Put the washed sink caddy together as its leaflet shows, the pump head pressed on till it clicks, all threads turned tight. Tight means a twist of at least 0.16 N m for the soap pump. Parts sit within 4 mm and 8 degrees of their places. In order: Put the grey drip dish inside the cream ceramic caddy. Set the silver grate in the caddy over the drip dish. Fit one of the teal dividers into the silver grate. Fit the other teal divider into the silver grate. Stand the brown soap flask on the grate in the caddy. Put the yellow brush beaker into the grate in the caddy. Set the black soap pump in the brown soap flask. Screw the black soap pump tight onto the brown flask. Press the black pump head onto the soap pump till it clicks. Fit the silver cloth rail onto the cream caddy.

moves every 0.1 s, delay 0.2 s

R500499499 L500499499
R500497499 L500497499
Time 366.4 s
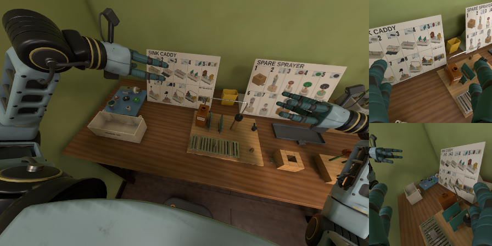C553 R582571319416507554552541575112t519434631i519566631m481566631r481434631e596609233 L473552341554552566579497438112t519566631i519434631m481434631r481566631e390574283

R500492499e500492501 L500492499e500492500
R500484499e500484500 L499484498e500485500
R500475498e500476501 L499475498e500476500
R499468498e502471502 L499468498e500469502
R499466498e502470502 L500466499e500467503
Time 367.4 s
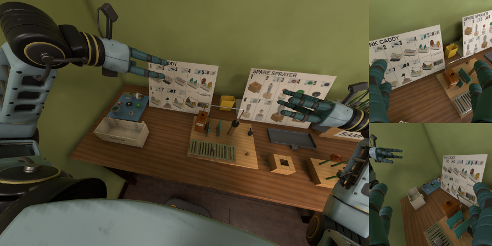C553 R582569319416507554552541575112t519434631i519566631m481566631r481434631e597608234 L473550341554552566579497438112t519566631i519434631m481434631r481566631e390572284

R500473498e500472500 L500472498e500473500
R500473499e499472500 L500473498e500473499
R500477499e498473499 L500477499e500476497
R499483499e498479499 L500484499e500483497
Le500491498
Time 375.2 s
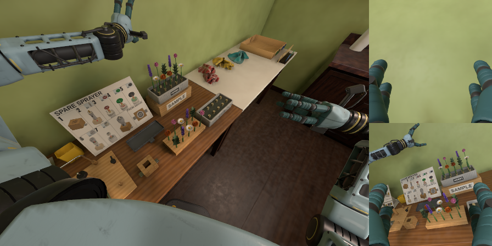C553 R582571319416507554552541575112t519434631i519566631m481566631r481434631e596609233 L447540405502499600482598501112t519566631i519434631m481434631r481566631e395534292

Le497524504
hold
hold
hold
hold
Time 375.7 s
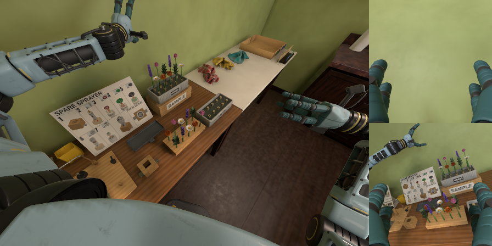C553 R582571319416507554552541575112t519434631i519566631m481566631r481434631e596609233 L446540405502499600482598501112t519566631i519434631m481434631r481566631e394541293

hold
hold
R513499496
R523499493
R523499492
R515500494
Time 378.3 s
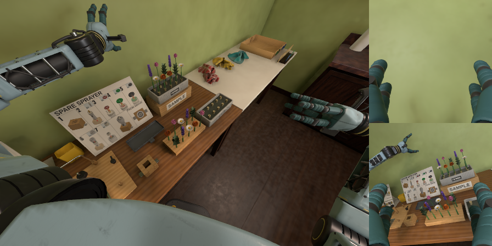C553 R589571317416507554552541575112t519434631i519566631m481566631r481434631e599607232 L419549390484512598509599489112t519566631i519434631m481434631r481566631e382550275

L522567441483497455500e503574466
L550557449485503457500e514573480
L563540459488507463500e519563491
L558524469491508472500e519547498
L542512480494507482500e514530501
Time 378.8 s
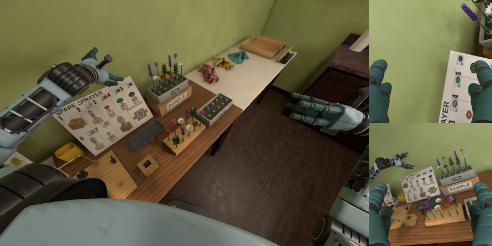C553 R589571317416507554552541575112t519434631i519566631m481566631r481434631e599607233 L422573370491538592557577473112t519566631i519434631m481434631r481566631e381572262

L523505488e507515501
hold
hold
hold
hold
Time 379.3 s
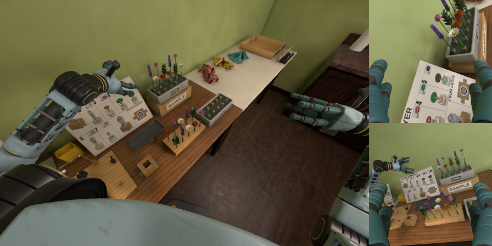C553 R589571317416507554552541575112t519434631i519566631m481566631r481434631e599607233 L435578363506545589569562464112t519566631i519434631m481434631r481566631e386584261

hold
hold
L500499498
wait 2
L504511498495500500500t500497500i500504500m500504500r500496500
L509523497490499500500t500488500i500512500m500512500r500488500
L512533497485499500500t500488500i500512500m500512500r500488500
L514537497483499500500t500489500i500511500m500511500r500489500
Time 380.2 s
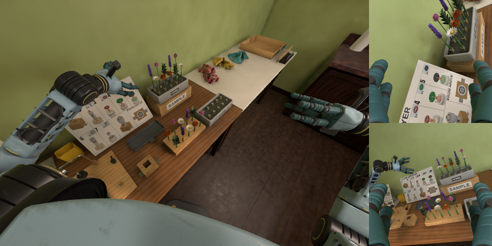C553 R589571317416507554552541575112t519434631i519566631m481566631r481434631e599607233 L436581363506549587570561462108t519562631i519438631m481438631r481562631e386583262

L514538497483499500500t500489500i500511500m500511500r500489500
L514538497483499500500t500489500i500511500m500511500r500489500
L513538497483499501500t500489500i500511500m500511500r500489500
L512538497483499501500t500489500i500511500m500511500r500489500
L512539497482499500500t500489500i500511500m500511500r500489500
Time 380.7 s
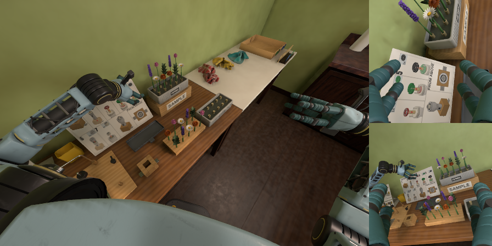C553 R589571317416507554552541575112t519434631i519566631m481566631r481434631e599607233 L442597362504567574570551450072t519543631i519455631m481455631r481545631e385577270

L513539497482499500500t500489500i500511500m500511500r500489500
L515539497482499500500t500488500i500512500m500512500r500488500
L516539497483499500500t500493500i500512500m500512500r500488500
L516539497483499500500t500494500i500505500m500505500r500494500
L516539497483499500500t500496499i500506499m500506499r500494499
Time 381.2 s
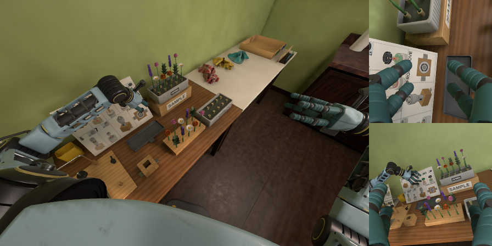C553 R589571317416507554552541575112t519434631i519566631m481566631r481434631e599607232 L447613361502583555571538441040t519527632i519471632m481471632r481529632e392584278

L515539498483499501500t500493499i500509498m500509498r500491498
L515539498483499501500t500499499i500502499m500502499r500498499
L515539498483500500500t500494499i500509498m500509498r500491498
L514539497483499500500t500502501i500499501m500499501r500502501
L514539497483499500500t500502501
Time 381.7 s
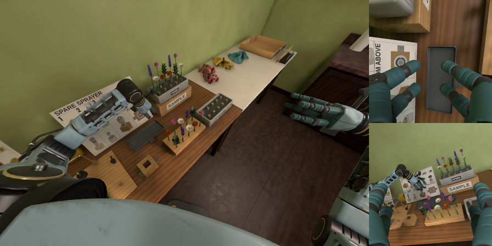C553 R589571317416507554552541575112t519434631i519566631m481566631r481434631e599607232 L452628360501593536572524435027t519522631i519478630m481478630r481522630e400590284

L514538497484499500500r500504501
L513535498485499500500
L512532498486499500500
L510528498488499501500i500499500m500499500
L509524498490500501500
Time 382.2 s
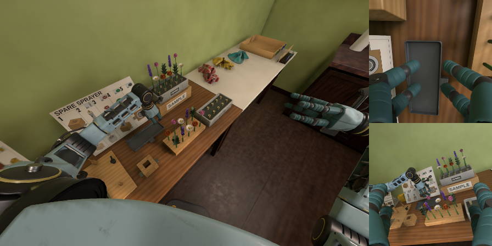C553 R588571317416507554552541575112t519434631i519566631m481566631r481434631e599607232 L458645359501599512573507432029t519523631i519478631m481478631r481523631e413597291

L507519498493500500500
L505514498495500500500
hold
L501504498498500500500
hold
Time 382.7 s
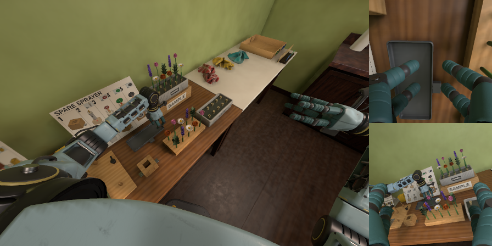C553 R588571317416507554552541575112t519434631i519566631m481566631r481434631e599607232 L461652359500600501573501432030t519523631i519477631m481477631r481523631e419598293

hold
hold
hold
L500514500
L500528499
L501538499
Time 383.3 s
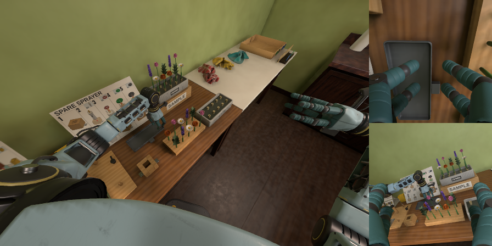C553 R588571317416507554552541575112t519434631i519566631m481566631r481434631e599607232 L461653359500600500573500432030t519523631i519477631m481477631r481523631e420598294

L501539499
L500536499
L500532498
L499521498
hold
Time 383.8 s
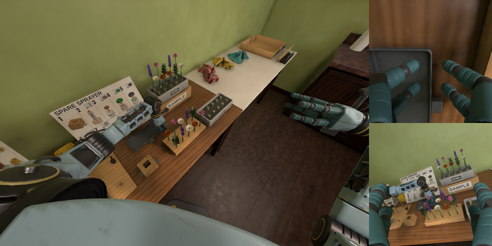C553 R588571317416507554552541575112t519434631i519566631m481566631r481434631e599607232 L462667359500600499573499432030t519523631i519477631m481477631r481523631e424601293

hold
L499501499t500494500i500506500m500506500r500495500
Li500505500
Lt500494500i500505500r500495500
Lt500494500i500506500m500506500r500495500
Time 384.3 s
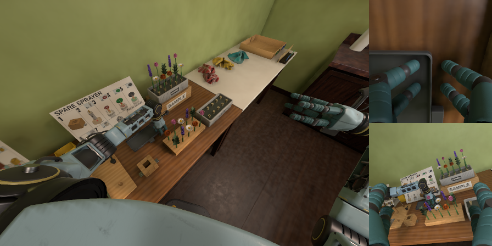C553 R588571317416507554552541575112t519434631i519566631m481566631r481434631e599607232 L462671359500600500573500432023t519519631i519480631m481480631r481520631e426602292

Lt500494500m500506500r500495500
Lt500494500i500505500r500495500
Lt500494500i500506500m500506500r500495500
Lt500494500m500506500r500495500
Lt500494500i500505500r500495500
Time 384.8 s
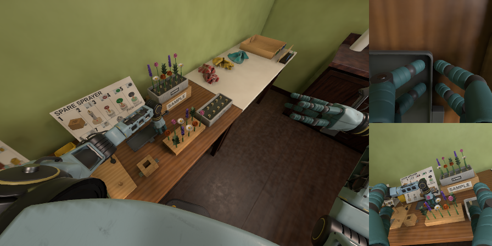C553 R588571317416507554552541575112t519434631i519566631m481566631r481434631e599607232 L462671359500600500573500432008t519511631i519486631m481487631r481514631e426602292

Lt500499499i500505500m500506500r500495500
Li500505500m500505500r500495500
Lt500501499i500505500m500501500r500495500
Lt500494498i500505497m500506497r500494497
Lt500486494i500515492m500516491r500484491
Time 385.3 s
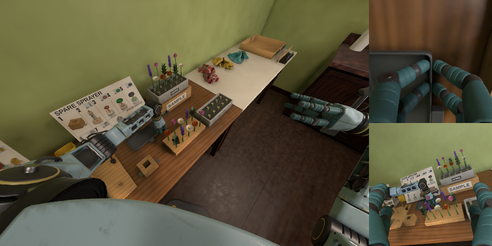C553 R588571317416507554552541575112t519434631i519566631m481566631r481434631e599607233 L462671359500600500573500432001t519509631i519492632m481492632r481509632e426602293

Lt500480490i500524485m500525484r500475484
Lt500481490i500526484m500527483r500474483
Li500525484
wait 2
L500497499e498497503
L500494499
L500484499
L500474499
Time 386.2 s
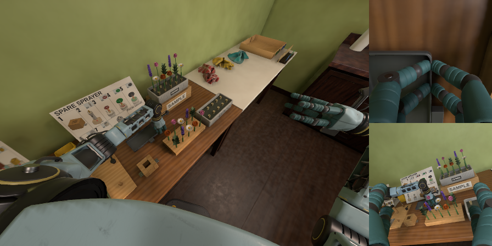C553 R588571317416507554552541575112t519434631i519566631m481566631r481434631e599607232 L462671359500600500573500432000t519506631i519493630m481494630r481507630e425601293

L499461499
L499451499
L500444499
L499439499
L500438499
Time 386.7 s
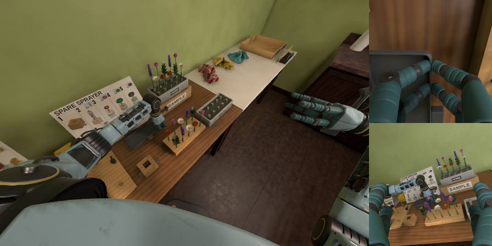C553 R588571317416507554552541575112t519434631i519566631m481566631r481434631e599607232 L462658359500600500573500432000t519506630i519493630m481494630r481507630e420598293

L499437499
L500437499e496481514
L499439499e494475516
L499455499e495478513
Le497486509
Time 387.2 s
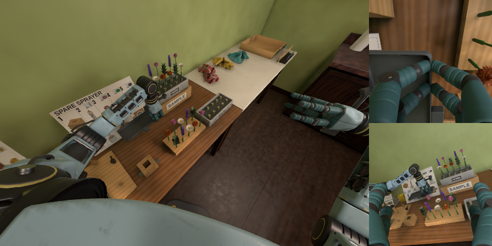C553 R588571317416507554552541575112t519434631i519566631m481566631r481434631e599607232 L462634359500600501573500432000t519506630i519493630m481494630r481507630e417592297

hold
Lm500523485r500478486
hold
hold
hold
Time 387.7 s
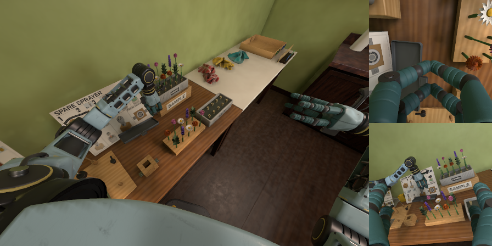C553 R588571317416507554552541575112t519434631i519566631m481566631r481434631e599607232 L462625359500600500573500432000t519504630i519495630m481496630r481505629e416588299

B499500502
B497502509
Lt500487493i500519489m500520488r500481489 B494503519
Lt500494497i500510495m500510494r500490495 B492505528
Lt500501500i500500499m500500499r500501499 B489506536
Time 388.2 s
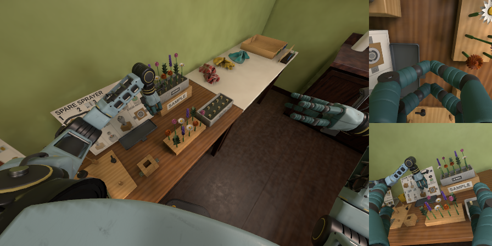C553 R588571317416507554552541575112t519434631i519566631m481566631r481434631e598607232 L461625359500600500573500432000t519504630i519494630m481495630r481505630e416588299

Lt500501500i500500499m500500499 B486508544
Lt500501500i500500499 B483509552
B481510559
B479510566
Lt500500501i500499502m500500502r500501502 B478511571
